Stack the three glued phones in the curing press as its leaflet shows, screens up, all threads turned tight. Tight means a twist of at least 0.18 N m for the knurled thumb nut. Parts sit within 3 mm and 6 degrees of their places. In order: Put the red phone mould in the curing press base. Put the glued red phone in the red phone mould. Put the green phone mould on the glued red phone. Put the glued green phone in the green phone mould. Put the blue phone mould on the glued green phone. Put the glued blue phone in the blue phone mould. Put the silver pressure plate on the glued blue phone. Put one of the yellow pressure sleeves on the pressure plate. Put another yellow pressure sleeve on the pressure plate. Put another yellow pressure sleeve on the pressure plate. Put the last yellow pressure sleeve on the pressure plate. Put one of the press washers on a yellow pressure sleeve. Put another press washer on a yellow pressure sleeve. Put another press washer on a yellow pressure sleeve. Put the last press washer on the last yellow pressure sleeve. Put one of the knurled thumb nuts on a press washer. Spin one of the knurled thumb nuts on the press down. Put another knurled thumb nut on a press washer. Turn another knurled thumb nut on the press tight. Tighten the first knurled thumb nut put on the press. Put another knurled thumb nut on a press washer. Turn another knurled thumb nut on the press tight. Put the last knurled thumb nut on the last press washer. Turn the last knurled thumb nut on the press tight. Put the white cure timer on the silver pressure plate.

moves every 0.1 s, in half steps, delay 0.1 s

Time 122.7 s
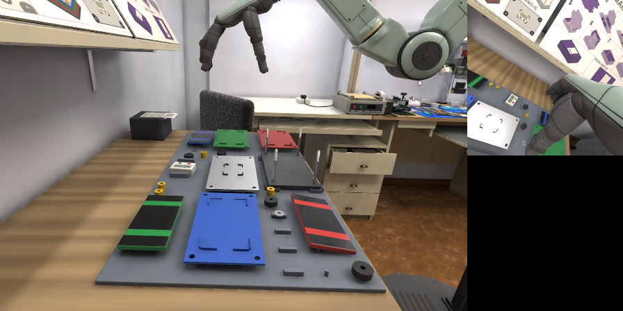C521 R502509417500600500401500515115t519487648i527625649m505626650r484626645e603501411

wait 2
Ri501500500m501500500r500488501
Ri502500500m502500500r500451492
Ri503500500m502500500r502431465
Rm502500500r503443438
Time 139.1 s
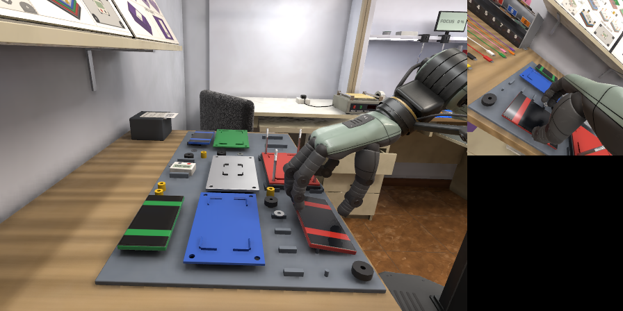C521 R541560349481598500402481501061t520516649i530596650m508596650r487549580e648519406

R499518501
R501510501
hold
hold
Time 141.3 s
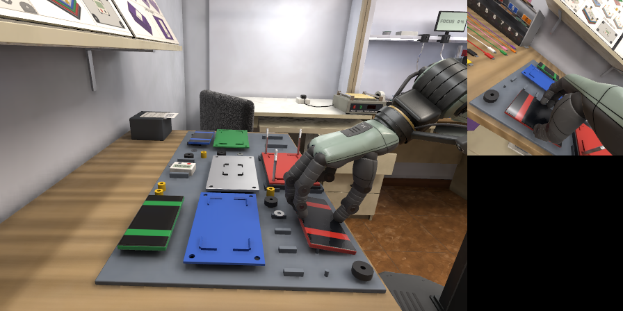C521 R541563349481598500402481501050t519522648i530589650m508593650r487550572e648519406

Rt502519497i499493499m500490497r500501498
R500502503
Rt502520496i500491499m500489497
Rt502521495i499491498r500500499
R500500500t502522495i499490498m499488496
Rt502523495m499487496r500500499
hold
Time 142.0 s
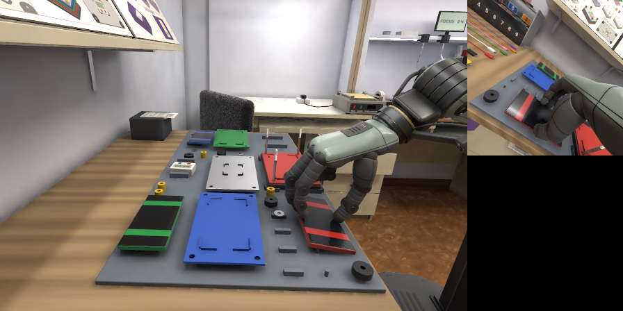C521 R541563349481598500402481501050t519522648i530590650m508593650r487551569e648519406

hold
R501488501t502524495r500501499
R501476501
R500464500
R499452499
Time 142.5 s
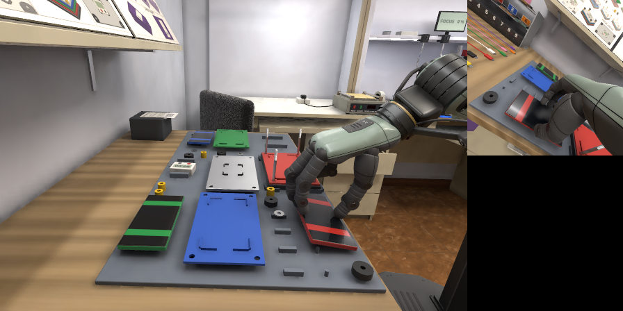C521 R541561349481598500402481501050t518522648i530589650m508593650r487552568e649519406

R500440500
R500432503
R498430511501500499500
R496430521
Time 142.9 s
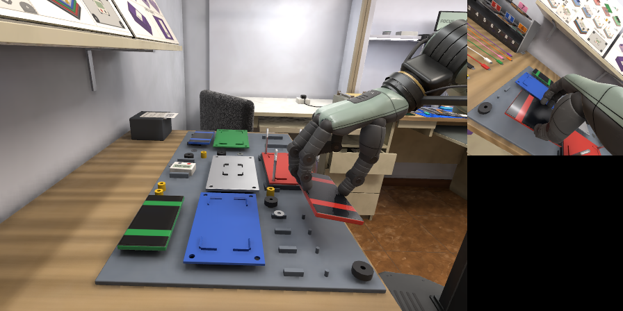C521 R541548349480598500402480501050t518522648i530589650m508593650r487552568e647519405

R497438535501500496500
R496450551500500494500
R492462570500500492500
R491472585500500492500
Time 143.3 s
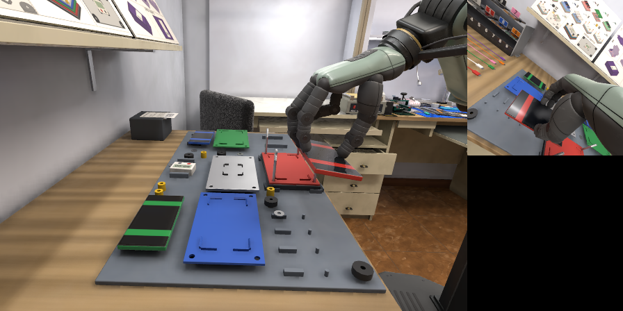C521 R540535357483599501401483501050t518522648i530589650m508593650r487552568e645518404

R489484597500500492500
R491496604500500489500
R492504599500500489500
R490508589501502490500
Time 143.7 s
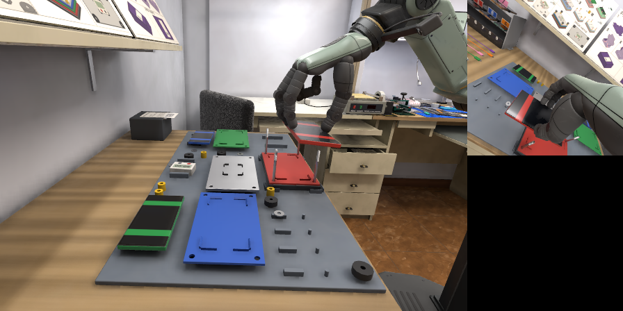C521 R538531377491600500400491500050t518522648i530589650m508593650r487552568e645518406

R493512578503502491500
R494514565503500494500
R493512554501500496500
R496510543501502496500
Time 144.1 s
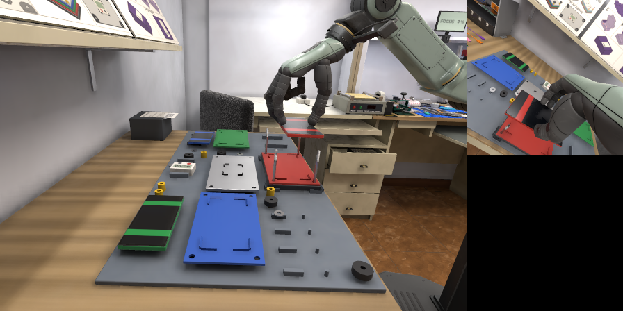C521 R537533394497600500400497501050t518522648i530589650m508593650r487552568e644518407

R497512530
R498518517501500499500
R500530508
R501542501
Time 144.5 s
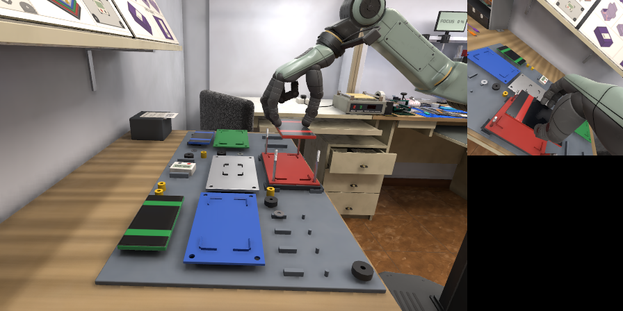C521 R536537402500600500400500501050t518522648i530589650m508593650r487552568e643518408

R501550499
R500552500
R500546500
R500536500
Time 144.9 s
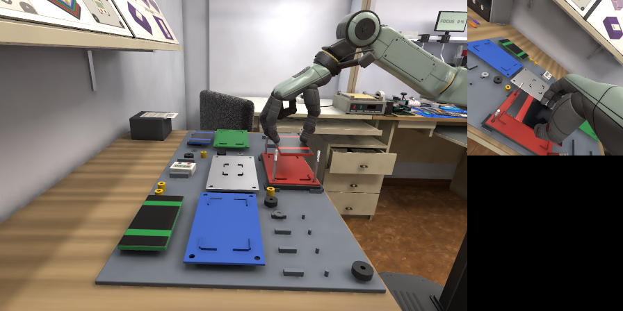C521 R536548403500600500400500501050t518522648i530589650m508593650r487552568e647519408

R500524500
R500514500
R501510501
R500508500
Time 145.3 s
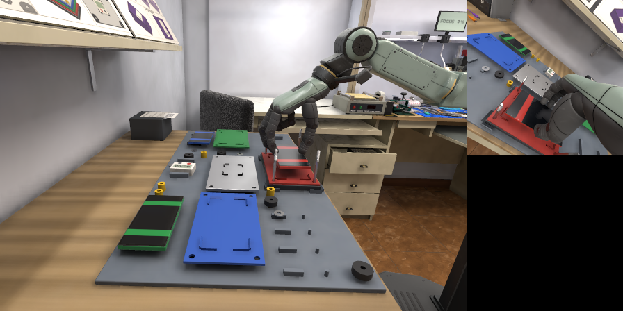C521 R536554403500600500400500501050t518522648i530589650m508593650r487552568e649519408

R500508500
R500508500
R500506500
hold
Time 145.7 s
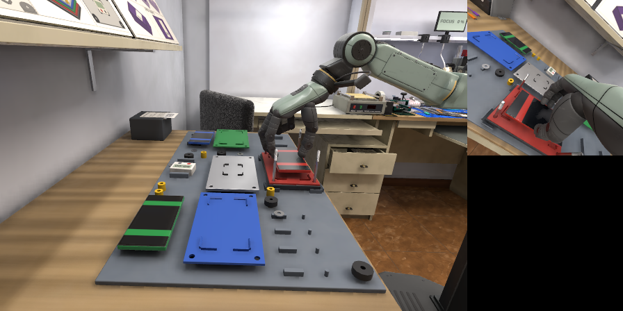C521 R536556403500600500400500501050t518522648i530589650m508593650r487552568e650519408

hold
hold
R501504499499502501500
R501510499499504501500
R501512499500504500500
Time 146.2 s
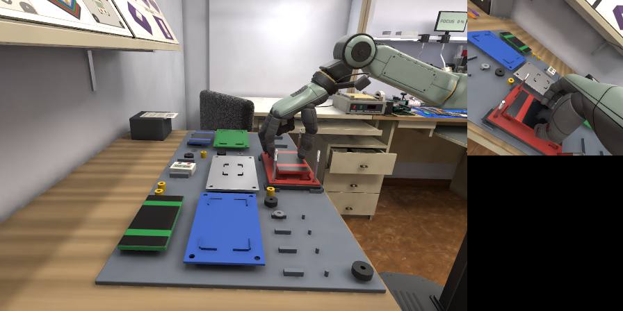C521 R536557402499600500400499502050t518522648i530589650m508593650r487552568e650519408

R500508500
R499506499
R500504500
R500502500
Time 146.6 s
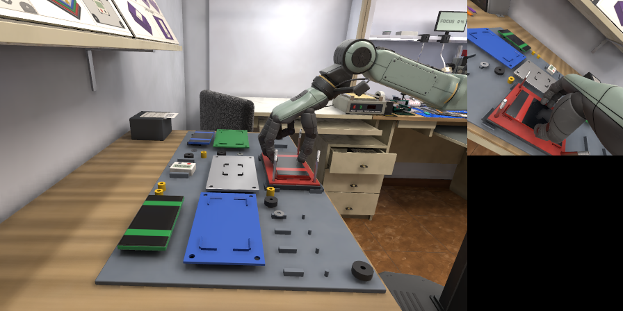C521 R536559402499600500400499503050t518522648i530589650m508593650r487552568e651519408

hold
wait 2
Rt503517497i500494499m500491498r500499502
Rt502504499i500502500m500498499r500499506
Rt501494500i501507500m500503500r500496509
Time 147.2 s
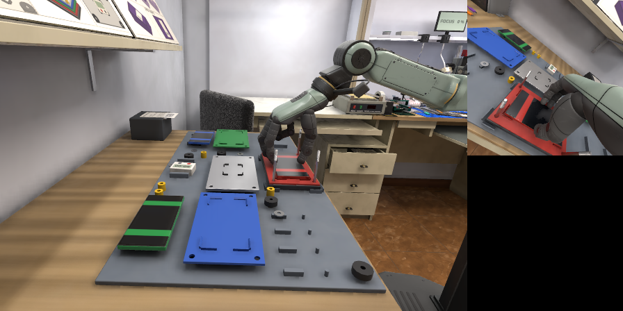C521 R536560402499600500400499503050t518522648i530589650m508593650r487552568e651519408

Rt501493500i501508500m500504500r500497508
Rt500492500i500505500m500504500r500499506
Rt500497500m500502500
hold
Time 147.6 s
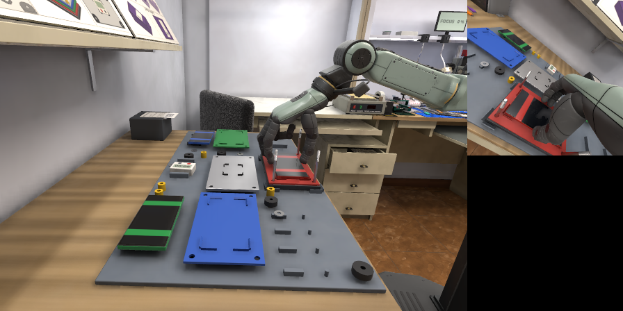C521 R536560402499600500400499503062t519516648i531597650m508597650r487548578e651519408

hold
hold
R500482503
R497462506
R491444516
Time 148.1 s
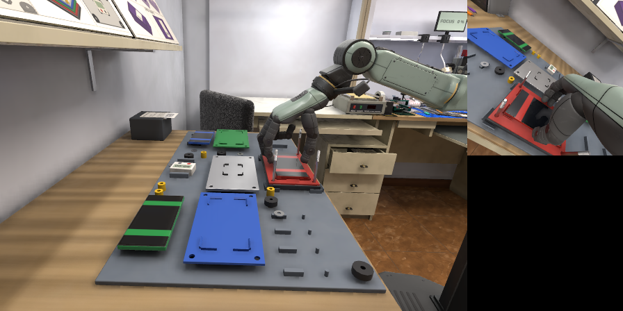C521 R536558402499600500400499503063t519515648i530597650m508597650r487549580e651519408

R485436530t500499500i500501500m500501500
R473438552t500495500i500505500m500504500
R464448571t500492500i500508500m500508500
R457462581499498499500t500490500i500510500m500510500
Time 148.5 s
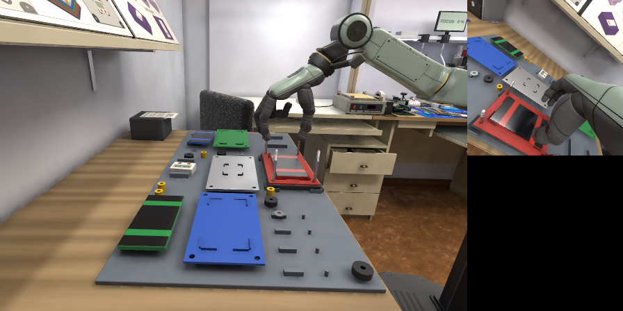C521 R532545409499600500400499503066t519514648i530598650m508599650r487549580e644518409

R456478585t500489500i500511500m500511500
R455490589t500489500i500511500m500511500
R455498589503500500500t500489500i500510500m500511500
R456508588t500489500i500510500m500510500
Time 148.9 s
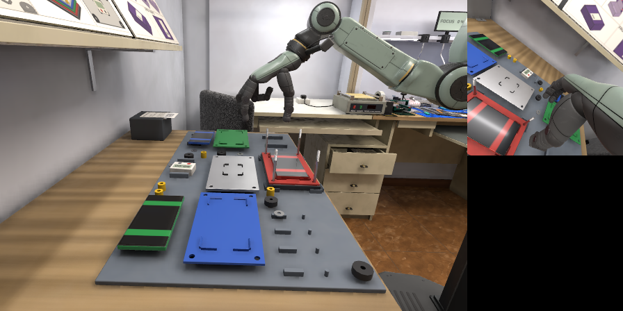C521 R523540428500600499400500502093t519501648i531613650m508612650r487549580e630516413

R456516588t500492500i500508500m500508500
R456524585501498501500
R457532583
R463540572t500499500
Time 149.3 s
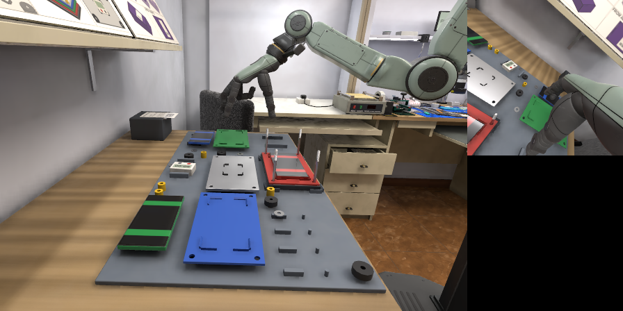C521 R513543447500600499400500501115t519489648i531623650m508623650r487549580e618512421

R471544558
R483542536
R491536516
R496522504
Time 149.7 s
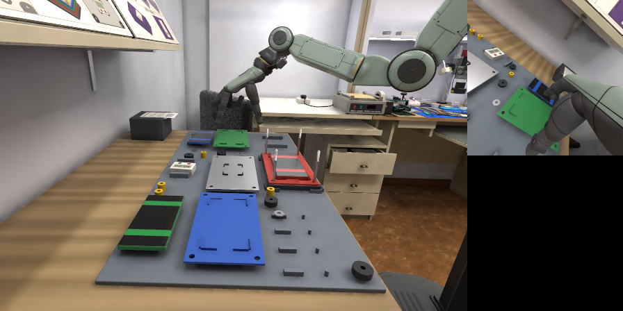C521 R506552460500600499400500501115t519488648i530622650m508624650r487549580e612509428

hold
hold
hold
hold
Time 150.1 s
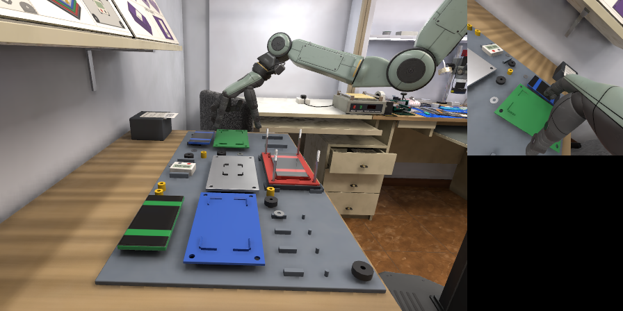C521 R505555461500600500400500501115t519488648i530622650m508624650r487549580e612509428

R499514499
R497526497
R497526497
R499522499
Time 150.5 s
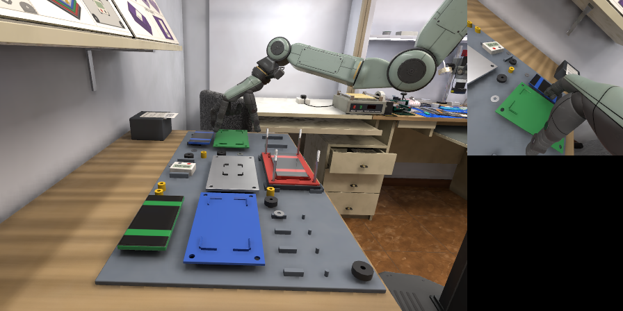C521 R505558461500600500400500501115t519488648i530622650m508624650r487549580e612509427

R500518500
R500512500
R493506502500500500500
R487502502
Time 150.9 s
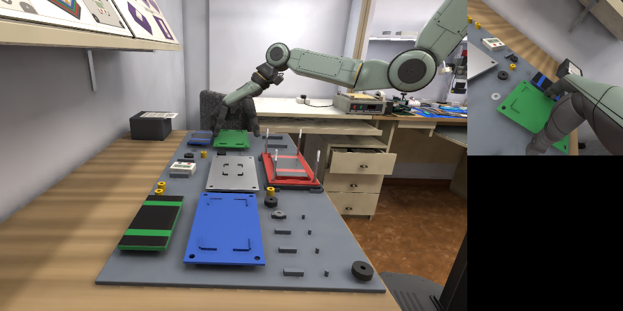C521 R505562461500600500400500501115t519488648i530622650m508624650r487549580e612509427

R483500501
R483500501
R483498501
R486498500
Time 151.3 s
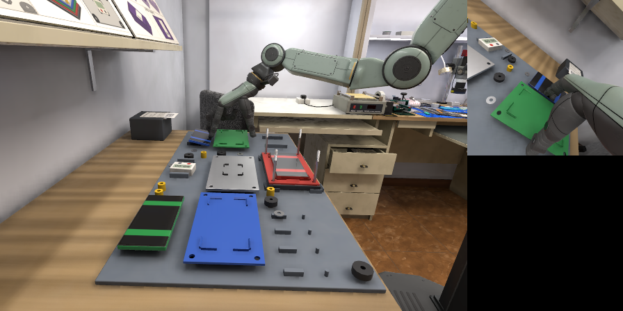C521 R501562461500600500400500501115t519488648i530622650m508624650r487549580e609508428

R493500499
hold
hold
hold
